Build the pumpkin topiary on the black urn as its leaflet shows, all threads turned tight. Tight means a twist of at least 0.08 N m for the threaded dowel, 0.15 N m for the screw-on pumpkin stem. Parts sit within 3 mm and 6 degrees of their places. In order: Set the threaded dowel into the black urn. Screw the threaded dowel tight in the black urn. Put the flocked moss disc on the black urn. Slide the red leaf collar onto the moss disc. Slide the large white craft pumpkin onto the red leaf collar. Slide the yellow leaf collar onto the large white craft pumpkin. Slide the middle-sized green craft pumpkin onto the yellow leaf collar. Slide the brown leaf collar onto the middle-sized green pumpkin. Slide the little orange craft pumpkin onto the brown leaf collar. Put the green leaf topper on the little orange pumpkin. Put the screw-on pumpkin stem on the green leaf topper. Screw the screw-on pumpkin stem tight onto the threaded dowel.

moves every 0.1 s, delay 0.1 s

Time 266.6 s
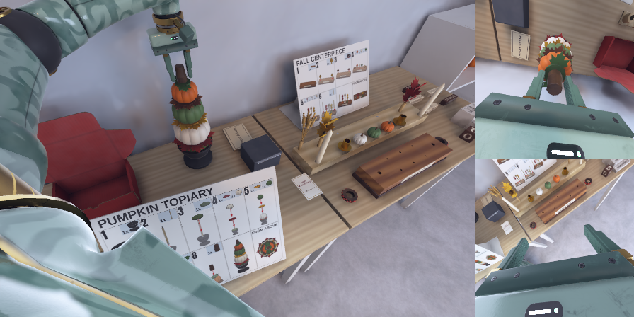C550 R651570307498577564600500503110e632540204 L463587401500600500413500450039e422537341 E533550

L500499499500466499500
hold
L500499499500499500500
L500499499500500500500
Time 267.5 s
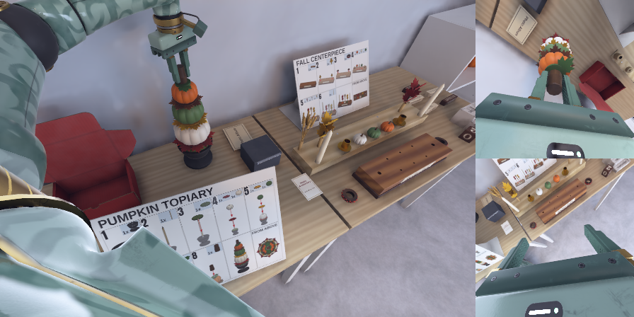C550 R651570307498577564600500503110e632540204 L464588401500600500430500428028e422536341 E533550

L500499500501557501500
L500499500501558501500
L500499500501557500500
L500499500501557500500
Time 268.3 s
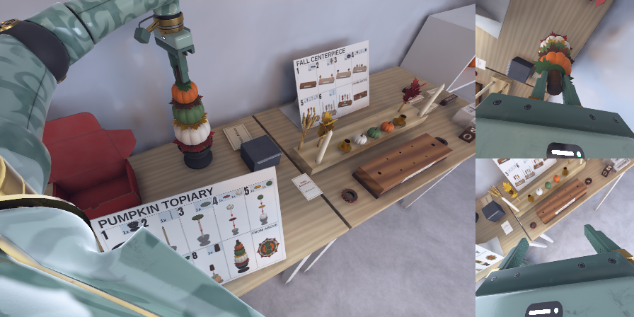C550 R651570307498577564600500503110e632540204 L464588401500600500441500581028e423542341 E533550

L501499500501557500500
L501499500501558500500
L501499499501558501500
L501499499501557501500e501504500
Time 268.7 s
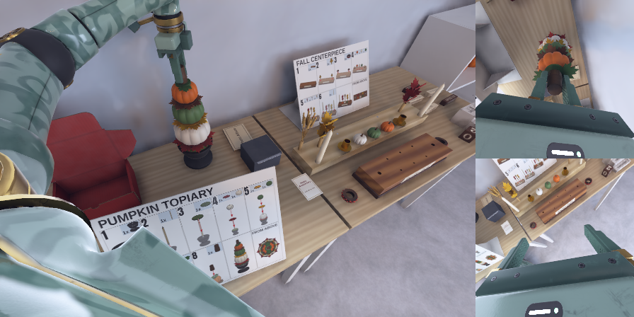C550 R651570307498577564600500503110e632540204 L463588401500600499535501594028e424545341 E533550

L501499499501557500500
L501499499501558500500
L501499499501558500500
L500499499501557500500
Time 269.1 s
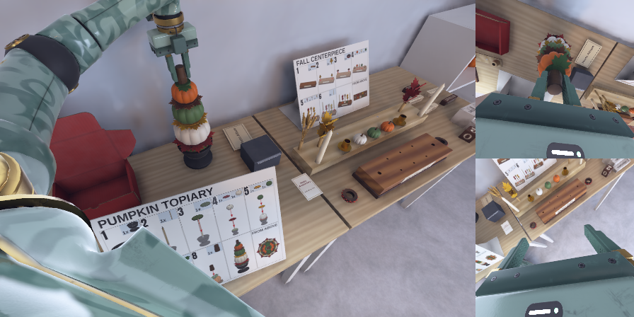C550 R651570307498577564600500503110e632540204 L463588401500600500590500544028e425547341 E533550

L500499499500557500500
L500499499500558501500
L500499499501558501500
L500499499501557500500
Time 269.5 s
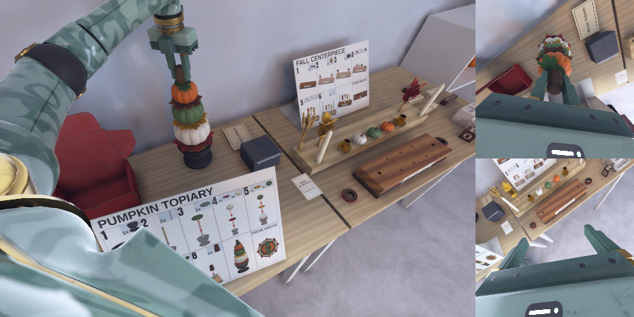C550 R651570307498577564600500503110e632540204 L464588401500600500591500459028e426550342 E533550

L500499499501553500500
L499499499500534501500
L499499499500512501500
hold
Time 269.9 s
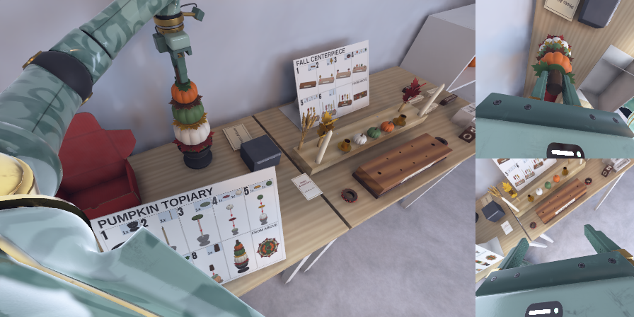C550 R651570307498577564600500503110e632540204 L464588401500600500550500413028e427553342 E533550

hold
hold
L499499499500475500510
L500499499500451500500
L500499499500443500500
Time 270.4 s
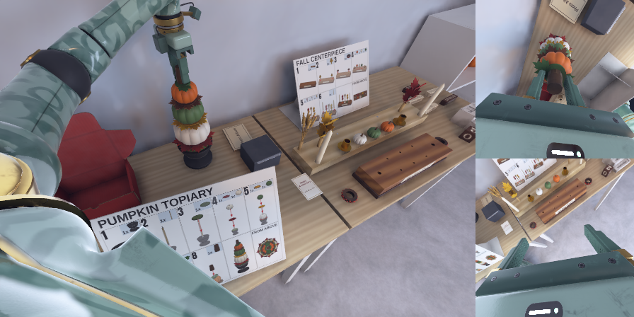C550 R651570307498577564600500503110e632540204 L463588401500600500570500429038e427552342 E533550

L500499500500442499500
L500499500500441499500
L500500499500442500500
L500500499500443500500
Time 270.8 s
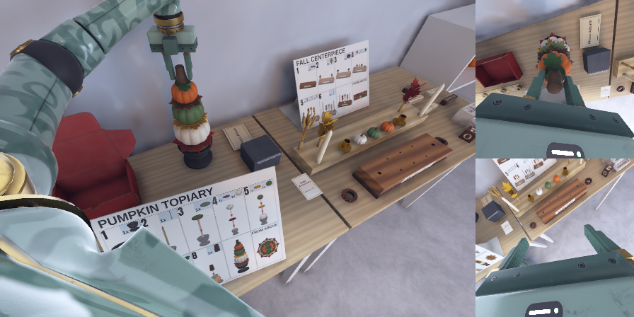C550 R651570307498577564600500503110e632540204 L464588401500600500600500509038e425549342 E533550

L500499500500442499500
L500499500499442499500
L499499499499442499500
L500500499500442499500
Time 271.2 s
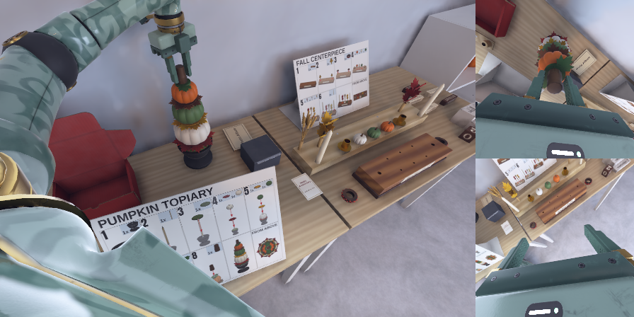C550 R651570307498577564600500503110e632540204 L464588401500600500548501588038e424545342 E533550

L500500499500442500500
L500499500499442499500
L500499500499443499500
L500499500499443499500
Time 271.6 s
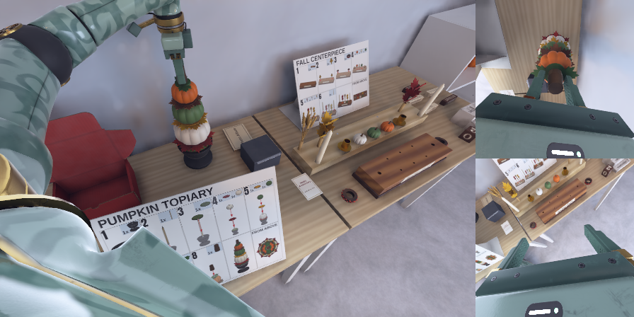C550 R651570307498577564600500503110e632540204 L464588401500600500473500596038e423543341 E533550

L500500499500442499500
L499500499500442500500
L499499500499442500500
L500499500499443499500
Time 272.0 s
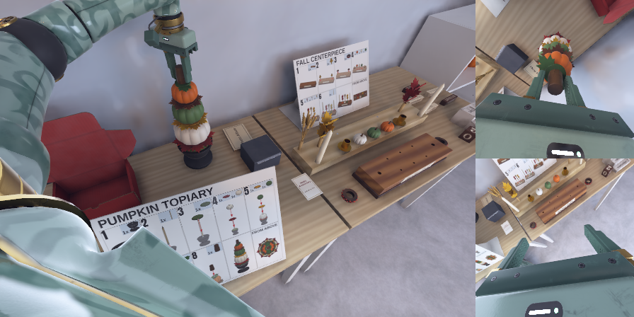C550 R651570307498577564600500503110e632540204 L464588401500600500409500541038e423541341 E533550

L501500499500442499500
L500500499500442499500e498490500
L500499500499442499500
L500499500499442499500
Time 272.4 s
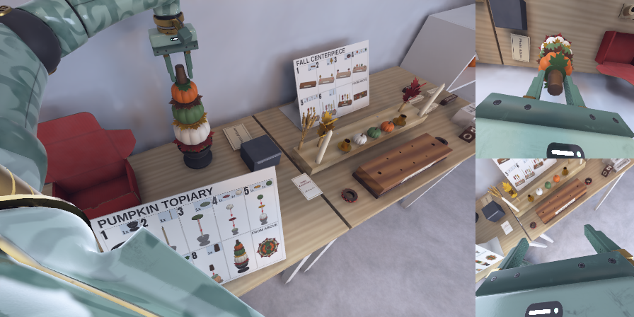C550 R651570307498577564600500503110e632540204 L464588401500600500410500456038e422537341 E533550

L500499499500446499479
L500499499500466500500
hold
hold
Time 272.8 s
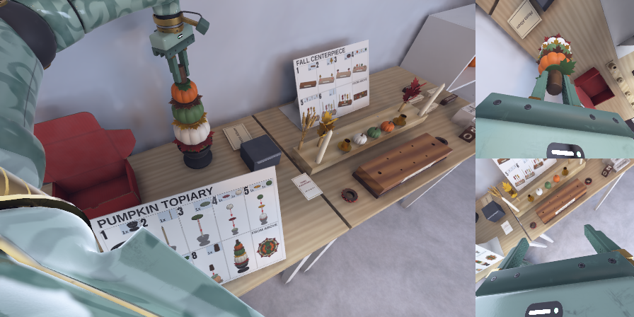C550 R651570307498577564600500503110e632540204 L464587401500600500453500412028e422535341 E533550

hold
L500500500500500500500
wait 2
L500500500500525500500
L500500500500549500500
L500499500501558500500
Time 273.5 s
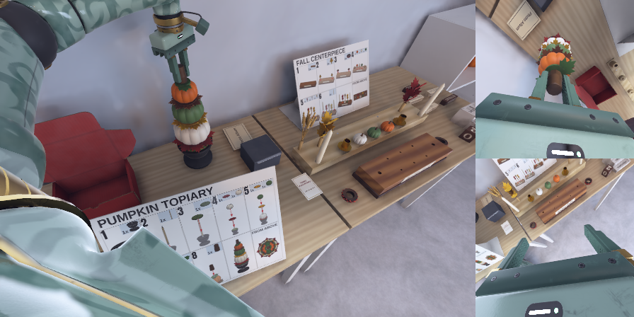C550 R651570307498577564600500503110e632540204 L464587401500600500441500419028e422535341 E533550

L500499500501559501500
L500499500501558501500
L500499500501559500500
L500499500501559501500
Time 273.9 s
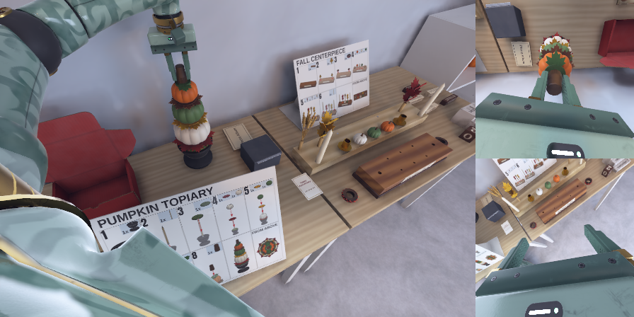C550 R651570307498577564600500503110e632540204 L464588401501600500400501493028e422538341 E533550

L501499500501559501500
L501499500501559501500
L501499500501559501500
L501499500501559501500
